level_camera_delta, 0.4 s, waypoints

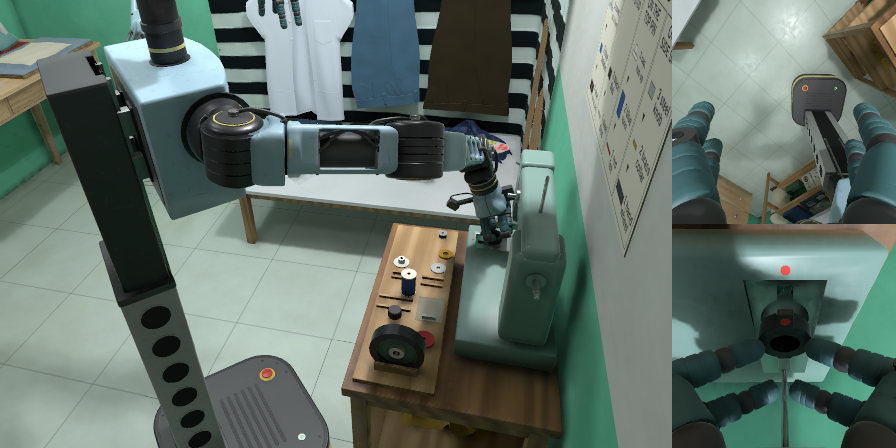R 335 752 946, 38 92 -10, 25 0 97, 27, tips 19 -21 108, 19 22 109, -19 12 106, -19 -12 106. L -153 344 1309, 0 100 0, 48 0 -88, 112, tips 19 66 131, 19 -66 131, -19 -66 131, -19 66 131. Base. Camera 819, -3 59 80, 100 5 0

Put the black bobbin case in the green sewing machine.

R499505500498500495485t500503498i500495497m500500500r500500500 L499500501500500500500 B500500500
